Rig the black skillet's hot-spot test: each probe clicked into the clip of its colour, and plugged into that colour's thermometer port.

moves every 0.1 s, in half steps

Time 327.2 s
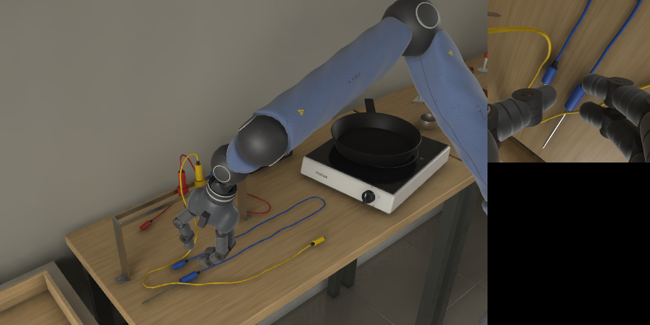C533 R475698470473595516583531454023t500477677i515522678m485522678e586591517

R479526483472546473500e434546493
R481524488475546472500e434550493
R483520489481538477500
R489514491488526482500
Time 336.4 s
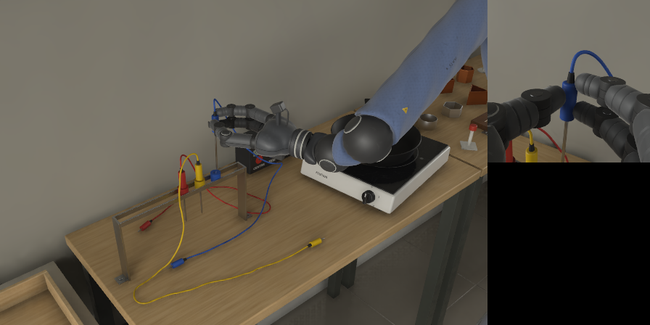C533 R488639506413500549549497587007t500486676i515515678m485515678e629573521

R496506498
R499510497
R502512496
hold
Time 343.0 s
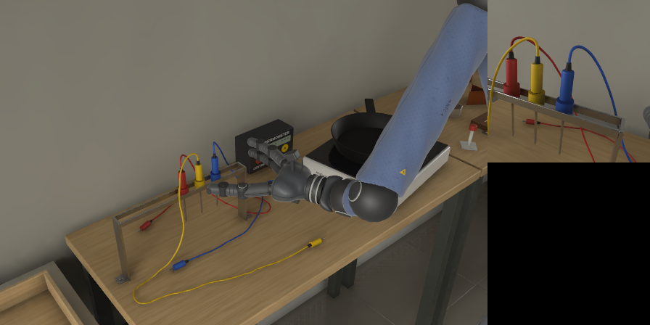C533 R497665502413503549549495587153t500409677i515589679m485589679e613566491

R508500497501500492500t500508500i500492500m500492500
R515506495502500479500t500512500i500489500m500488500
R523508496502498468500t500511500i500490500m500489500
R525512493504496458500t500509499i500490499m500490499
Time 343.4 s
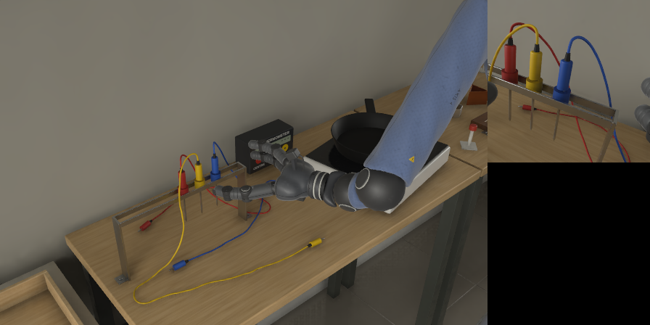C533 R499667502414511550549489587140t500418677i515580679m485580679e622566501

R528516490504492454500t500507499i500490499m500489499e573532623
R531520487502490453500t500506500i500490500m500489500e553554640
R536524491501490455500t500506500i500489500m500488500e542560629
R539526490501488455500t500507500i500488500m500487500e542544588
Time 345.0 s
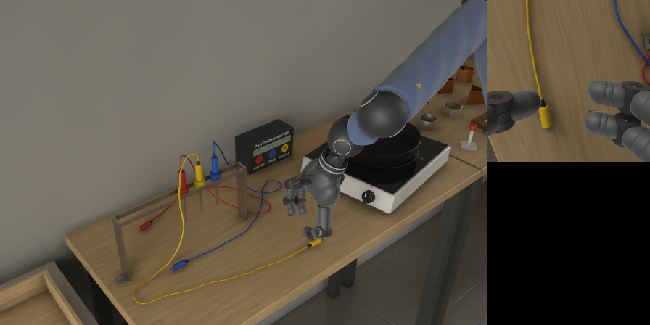C533 R533698494470594516467474591040t500464662i515526660m485525660e638590548

R526542493486474464500t500507499
R522538494486476466500t500505500
R518532492487480473500t500505500
R513522495490486481500t500504499i500499499m500499499
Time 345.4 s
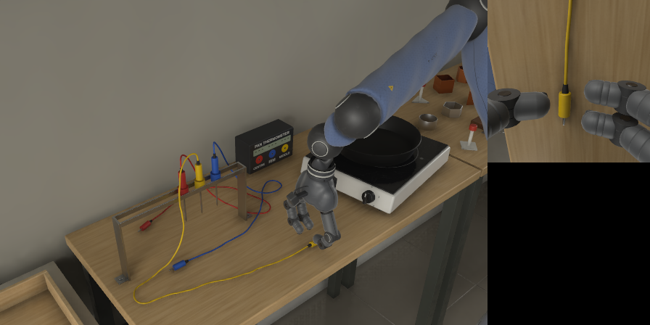C533 R539708492495600502444495583028t500473659i515522660m485523660e632595552

R510512497496492490500t500506497i500496498m500496498
Rt500501499i500499499m500499499
Rt500500501i500501501m500501501
Rm500502501
hold
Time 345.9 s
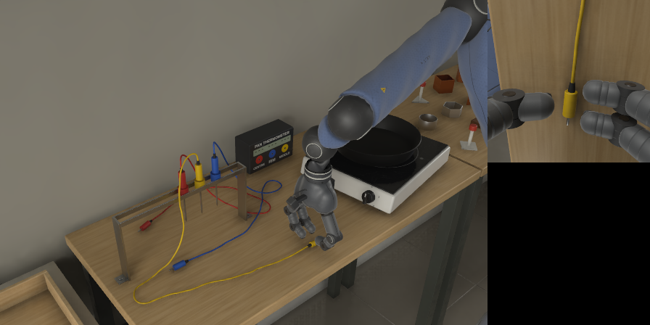C533 R541710492500600500441500581024t500476659i515522660m485522660e630596553

hold
hold
Re496496505
hold
Re493492508
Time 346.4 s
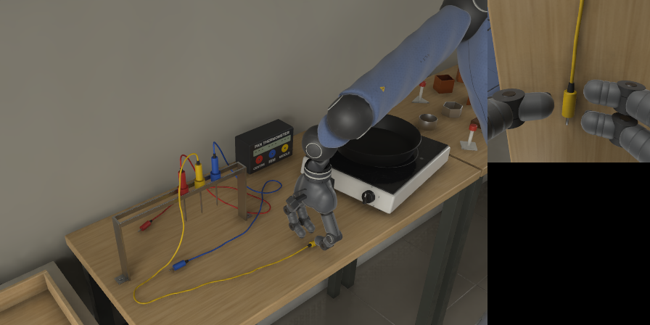C533 R540710492500600500441499581024t500476659i515522660m485522660e629594553

R502502496e489492511
Re488488513
Re488490513
Re489486511
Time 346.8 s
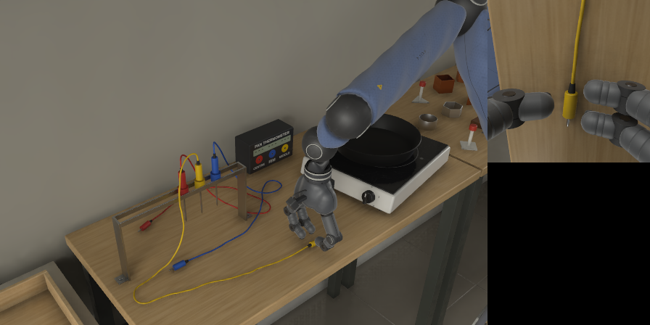C533 R541710492500600500441500581024t500476659i515522660m485522660e627592554

Re487484512
Re484484513
Re481484514
Re481482514
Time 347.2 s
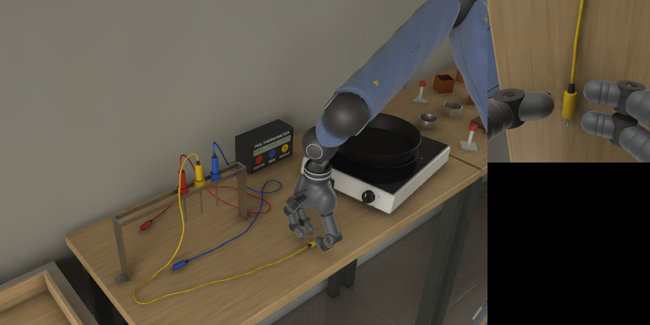C533 R541710492500600500441500581024t500476659i515522660m485522660e623587556

Re481482514
R499498497500500500500e481482514
Re479482513
Re479482513
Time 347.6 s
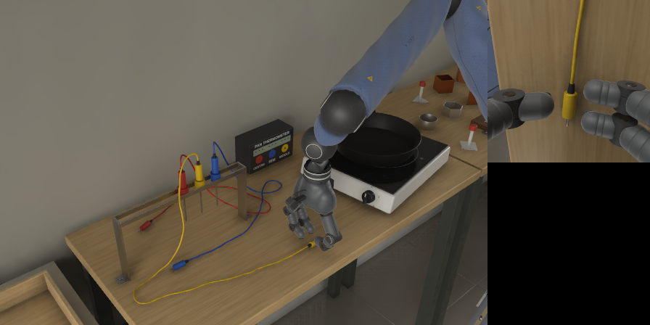C533 R540710492500600500441500581024t500476659i515522660m485523660e618582558

Re481482514
Re479484513
Re479484513
Re480484511
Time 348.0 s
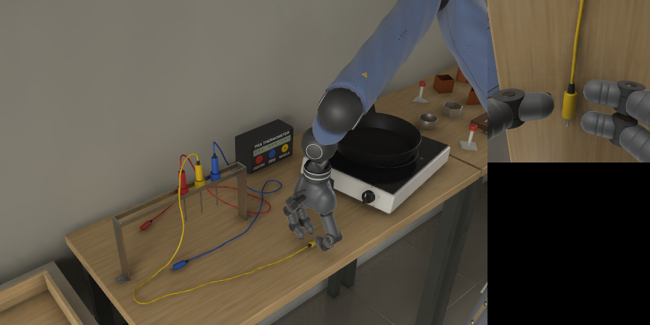C533 R540710492500600500441500581024t500476659i515522660m485523660e613578560

Re480484511
R501498498e480484511
Re480486511
Re482486512
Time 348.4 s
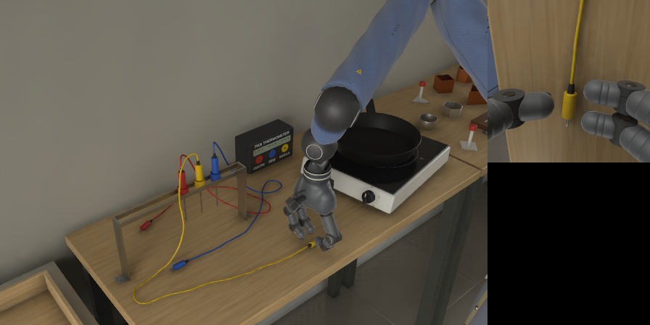C533 R540710492500600500441500581024t500476659i515522660m485523660e608574561

Re482486512
Re480486511
Re481486510
Re481488510
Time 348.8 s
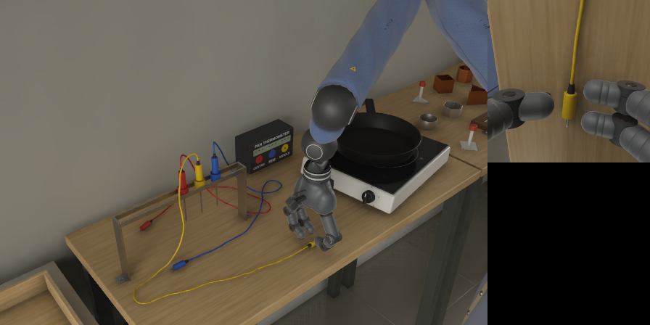C533 R540710492500600500441500581024t500476659i515522660m485523660e604570562

Re483488510
Re485490509
Re490494509
R501496498e493496508
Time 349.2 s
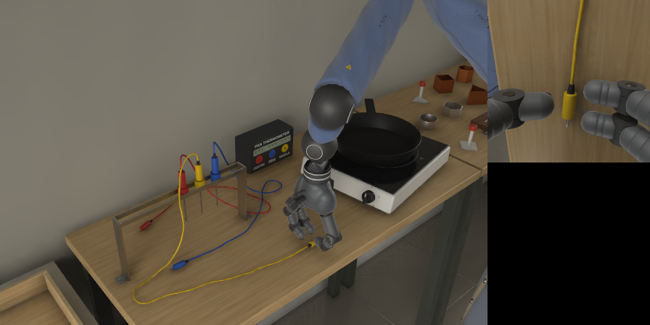C533 R540710492500600500441500581024t500476659i515522660m485523660e600567563

Re495498507
hold
Re498500506
R502494496
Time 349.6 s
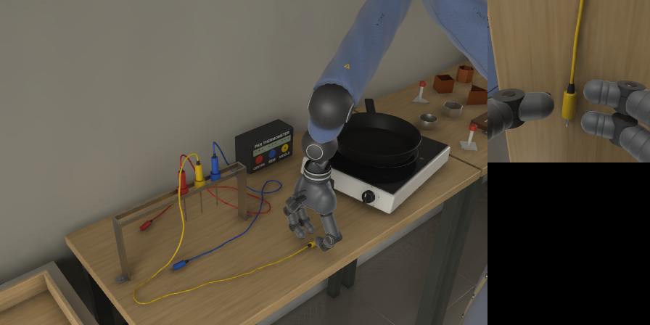C533 R540710492500600500441500581024t500476659i515522660m485523660e598566564

hold
hold
hold
hold
R500504500
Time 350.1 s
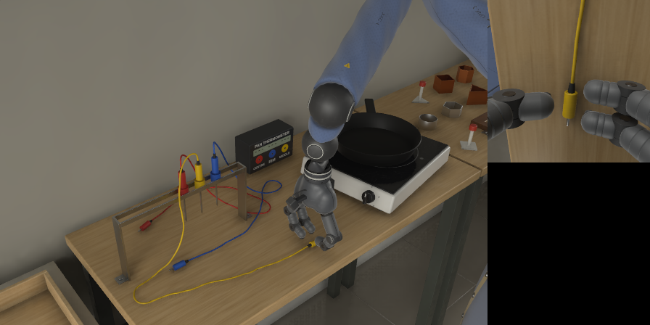C533 R541710492500600500441500581024t500476659i515522660m485523660e598566564

R498510499
R498518499
R501520498
R501522498
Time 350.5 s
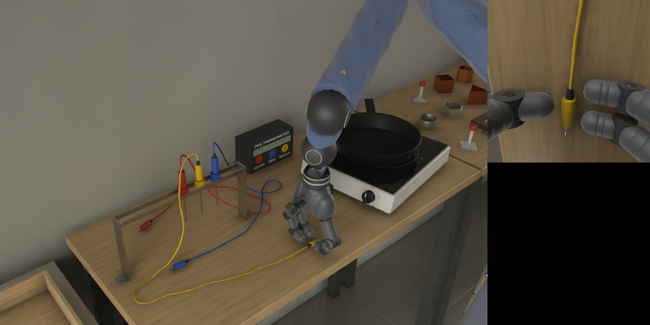C533 R540714492500600500441500581024t500476659i515522660m485523660e596569564

R501520498
hold
hold
Rt500506500i500495500m500496500
R501502498
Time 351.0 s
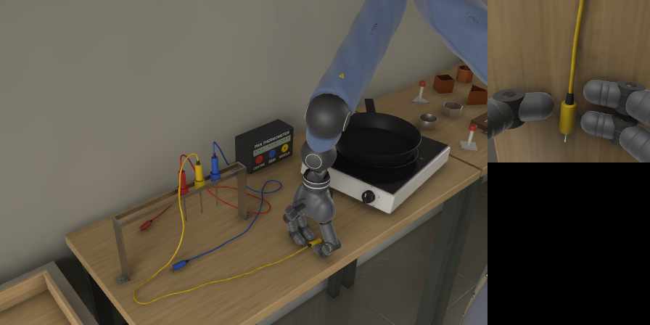C533 R540716492500600500441500581022t500477658i515521660m485522660e595571565

Rm500496500
Rt500503501i500496501m500496501
Ri500496501m500496501
Rt500502501i500496501m500496501
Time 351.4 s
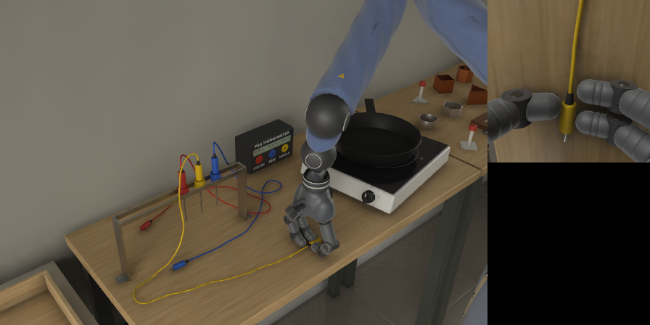C533 R540716492500600500441500581012t500482658i515516660m485517660e595571565

Rt500503500i500495500m500495500
Rt500504500i500495500m500495500
Rt500499500i500495500m500501500
Ri500495500m500501500
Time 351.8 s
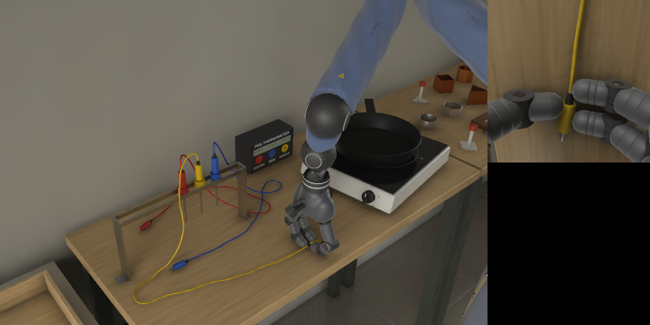C533 R540716492500600500441500581007t500484659i515512660m485514660e595570565

Rt500507496i500494497m500494497
Rt500515491i500489493m500487493
Rt500521487i500485490m500482490
hold
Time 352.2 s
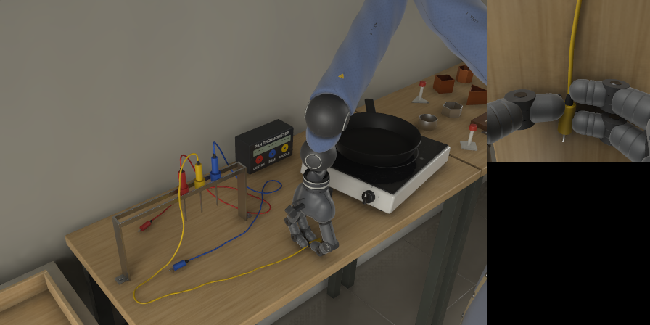C533 R540716493500600500441500581004t500486657i515510659m485513659e595571565

Ri500485491
hold
Ri500484491m500483491
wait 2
R502492496
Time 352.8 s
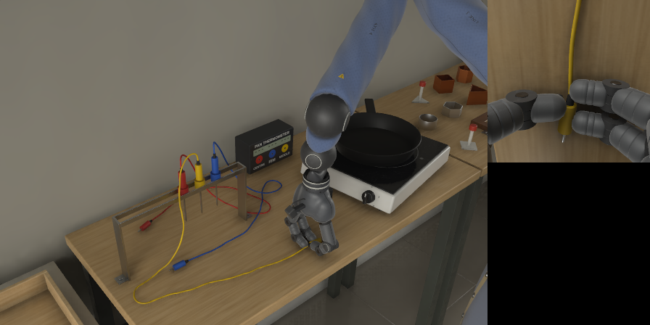C533 R540716493500600500441500581003t500486657i515510659m485513659e595571565

R502482496
R499468502t500517489i500485491e521480502
R499456508t500514492i500488493m500486493e530472501
R498448516t500513493m500487494e539470505
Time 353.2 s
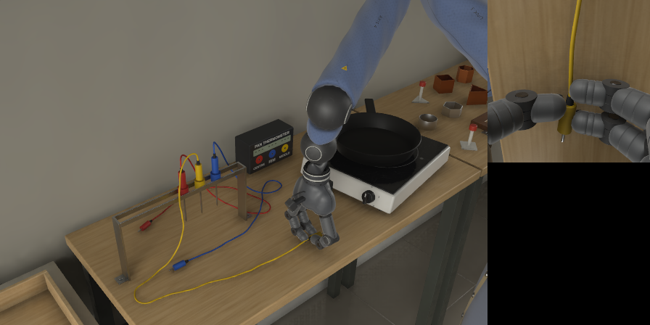C533 R540710494500600500441500581003t500486657i515510660m485513660e599566564

R496444520500502500500e545472507
R495436524500516500500e549472507
R495432528501534498500e551474508
R495432533501554498500e553476508
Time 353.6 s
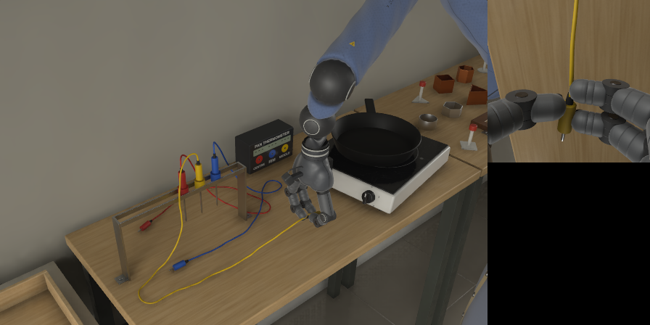C533 R539697499500600500452500588003t500486657i515510660m485513661e609560566

R495432535500568500500t500516490i500486492m500485491e553480508
R494430536500574500500t500518489i500485491m500483490e553482508
R493432538501576498500t500519488i500483490m500482489e547484506
R493436543501576498500t500519488e543488507
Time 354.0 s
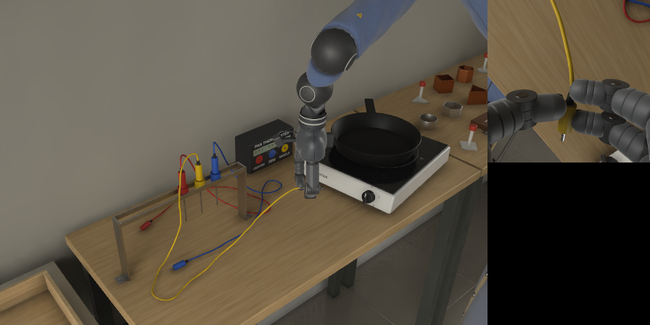C533 R538685507500600500496500600003t500486657i515510660m485513661e620555567

R493440543501576498500e540492508
R493448545501576498500m500481489e536496508
R493456545501576498500e529500508
R492462546501576498500e526504511
